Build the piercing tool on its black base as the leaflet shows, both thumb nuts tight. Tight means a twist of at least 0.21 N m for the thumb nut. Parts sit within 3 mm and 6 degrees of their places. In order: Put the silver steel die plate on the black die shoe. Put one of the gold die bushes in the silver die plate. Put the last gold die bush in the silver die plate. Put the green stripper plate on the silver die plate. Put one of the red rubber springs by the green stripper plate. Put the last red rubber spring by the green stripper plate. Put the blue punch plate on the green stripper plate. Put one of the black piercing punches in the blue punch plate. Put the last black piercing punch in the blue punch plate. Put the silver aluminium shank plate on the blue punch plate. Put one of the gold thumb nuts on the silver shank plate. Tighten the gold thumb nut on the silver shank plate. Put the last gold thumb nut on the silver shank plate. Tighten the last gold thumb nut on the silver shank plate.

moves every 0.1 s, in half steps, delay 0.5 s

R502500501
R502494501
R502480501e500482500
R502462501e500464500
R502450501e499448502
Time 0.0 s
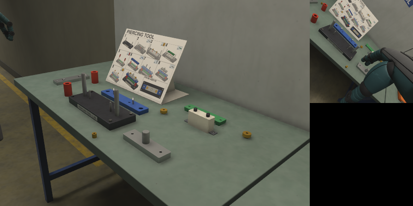C523 R396536432500600500575500566081t513490603i518589604m503590605e332519467

R502454501e499448502
R502466501e499462502
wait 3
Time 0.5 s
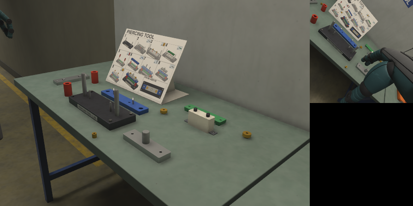C523 R396533432500600500575500566081t513490603i518589604m503590605e332517467

hold
hold
Ri501500500
Rm501500500
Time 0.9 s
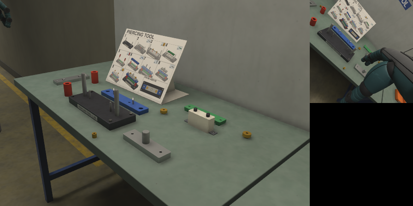C523 R396527432500600500575500566081t513490603i518589604m503590605e332510467

Ri502500500m502500500
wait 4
R504500505i500499500
R512504522500496500500t500504501i500493501m500495500
R524510545498492499500i500492501
R535516569498488499500t500504501m500495500
R546520587497484498500t500506500m500495500
R553524601497484498500t500505501i500499500m500498500
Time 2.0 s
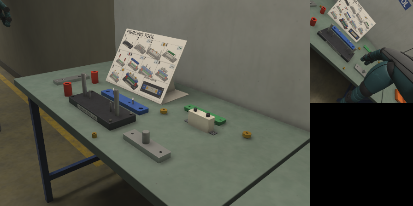C523 R396527432500600500575500566081t513490603i520589604m505590605e332510467

R561528615497482498500t500515502i500493501m500494500
R563530623497482498500t500502500i500499500m500499500
R563532627498482496500t500511500i500495500m500494500
R559532630498482496500t500494499i500504500m500501500
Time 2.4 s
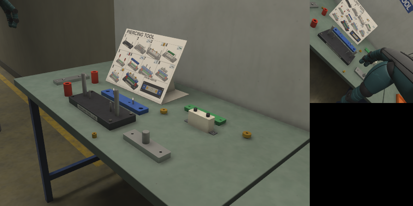C523 R400529438501600499572500569076t513494604i520581605m505584605e331509469

R556532631499482497500i500503500m500501500
R553534631499482497500t500493499
R551536632499482497500
R543536632498482496500
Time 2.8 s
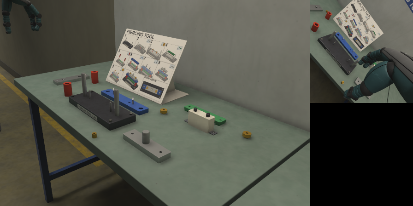C523 R409533456502600497565501576063t513503606i520577606m505580605e330509474

R538538633498482496500
R530538635498482496500
R521540637498480496500
R511542638500482496500
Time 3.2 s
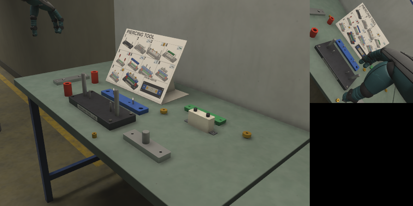C523 R418539477503600497557501582069t513499605i520580606m505580605e331508477

R501544637500482496500
R489546636500482496500
R479546635499482497500
R467548630498482496500
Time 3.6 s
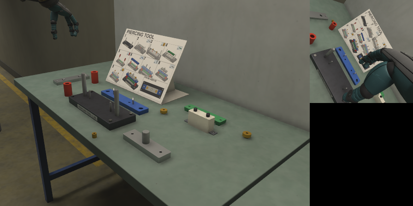C523 R424545499505600495548502588069t513499604i520580606m505580605e334509477

R458548627499482497500
R450546620500480496500e508502510
R449542610500482496500
R451536595499484497500
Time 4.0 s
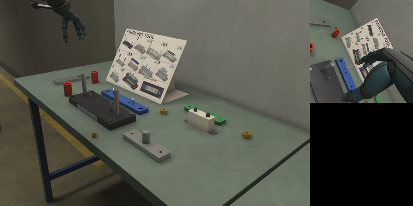C523 R424552521507600495539501592069t513498604i520580606m505580605e337510479

R455532581499488497500
R469520554
hold
R496502510500498500500
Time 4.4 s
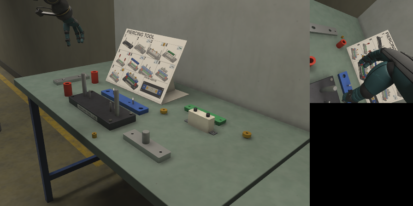C523 R417560542510599495529502596069t513498604i520580606m505580605e339510481

hold
hold
hold
B504502500
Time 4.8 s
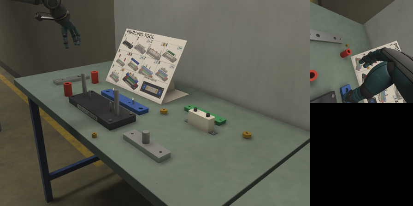C523 R411565554511599495523502597069t513498604i520580606m505580605e340510482

B513508500
B524514500
R503502507500500500500 B527516500
B520511500
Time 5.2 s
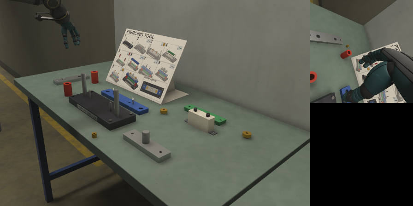C523 R410565554511599495522502598069t513498604i520580606m505580605e341510482

hold
hold
hold
hold
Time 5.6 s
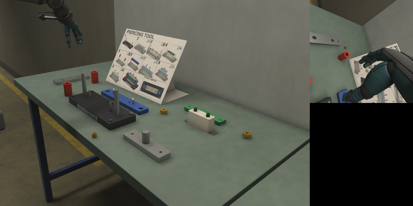C523 R412565561512599495522502598069t513498604i520580606m505580605e342510488

hold
R493516515500492500500
R484532530501482503500
R471556550501470506500
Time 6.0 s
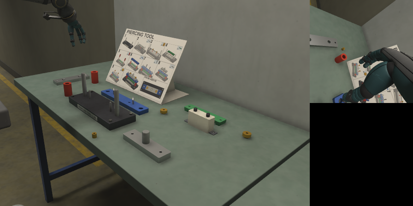C523 R414565565512599496522502598069t513498604i520580606m505580605e344510493

R466568563501460506500
R460580574501456506500
R454586579501452506500
R452588583501452506500
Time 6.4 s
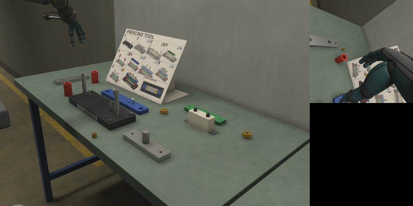C523 R413566566512599496520502598069t513498604i520580606m505580605e344510493

R452590583501452506500
R453590584500454507500
R454590582500454507500
R455588581500454507500
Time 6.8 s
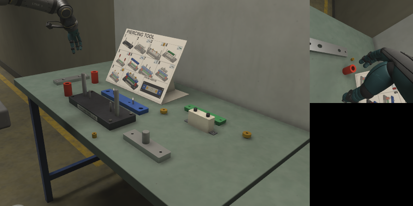C523 R408577576509600498499502600069t513498604i520580606m505580605e353514494

R456584576500454504500
R460574569500454504500
R466564559500454504500
R472552549500460504500
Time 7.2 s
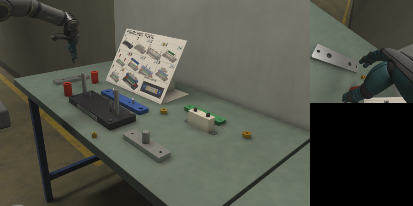C523 R400591590506600500472501596069t513498604i520580606m505580605e366522500

R480542537498468503500
R486526522499480502500
hold
hold
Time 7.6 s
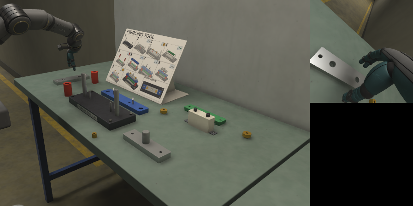C523 R393605602502600501448501586069t513498604i520580606m505580605e375535511

hold
hold
hold
hold
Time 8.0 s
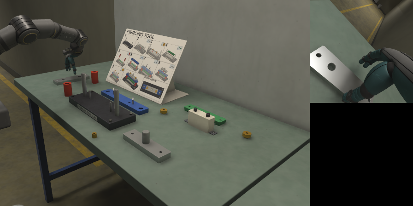C523 R389611608500600500434500575069t513498604i520580606m505580605e377545521

R503498499
R503496499
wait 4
R498514499
R498530499
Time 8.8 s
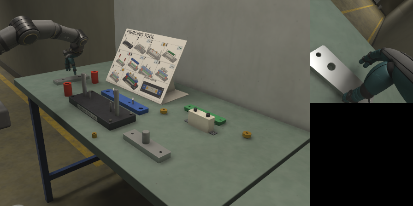C523 R389611608500600500434500575069t513498604i520580606m505580605e377546521

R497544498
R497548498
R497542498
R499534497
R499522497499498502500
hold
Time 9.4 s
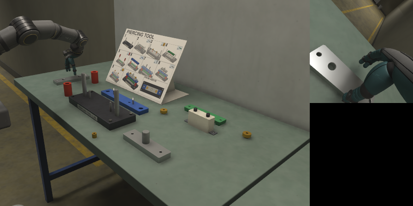C523 R389613608500600500434500575069t513498604i520580606m505580605e377546521

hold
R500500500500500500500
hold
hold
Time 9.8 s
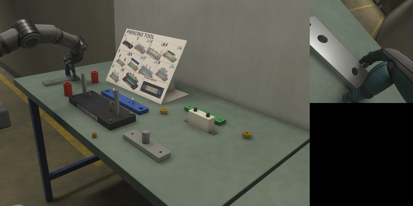C523 R389620608500600500434500575069t513498604i520580606m505580605e378549522

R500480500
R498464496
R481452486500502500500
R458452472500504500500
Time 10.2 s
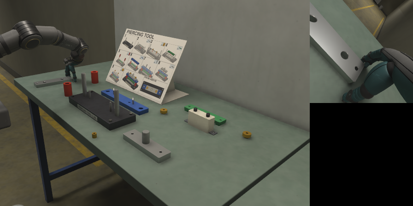C523 R389622608500600500433500575070t513498604i520581606m505581605e379550522

R437462461500506500500
R425472454500506500500
R423482453502508501500
R431488455500508500500
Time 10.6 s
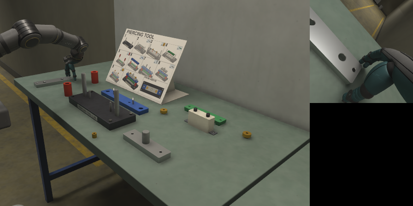C523 R388618608500600500433500575069t513498604i520580606m505581605e378549522

R445492464500508500500
R457496474
R474498484
hold
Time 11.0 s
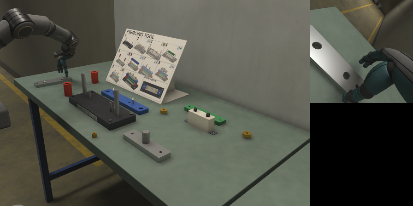C523 R379613602500600500436500577069t513498604i520580606m505581605e376539515

hold
hold
hold
R499514497
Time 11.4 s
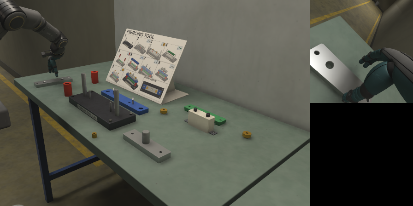C523 R370611596501600500439500579069t513498604i520580606m505581605e372530509

R499528497
R499542497
R500546500
R501542498
R501534498
R501522498
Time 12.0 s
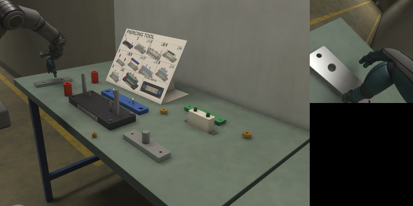C523 R369612596500600500439500579069t513498604i520580606m505581605e372530508

hold
hold
hold
hold
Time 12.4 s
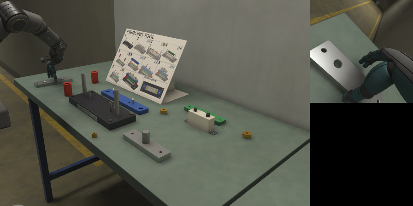C523 R368619596500600500439500579069t513498604i520580606m505581605e374533510

Rt500505500i500497500m500495500
hold
Rt500505500i500497500m500495500
Rt500505500i500497500m500495500
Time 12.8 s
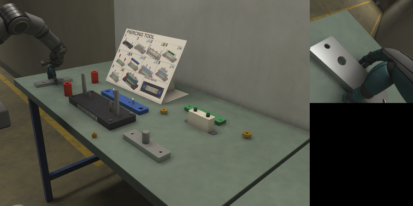C523 R368622595500600500439500579069t513498604i520580606m505581605e375534510

Rt500505500i500497500m500495500
Rt500505500i500497500m500495500
Rt500504500i500497500m500495500
Rt500499500i500497500m500495500
Ri500496500m500495500
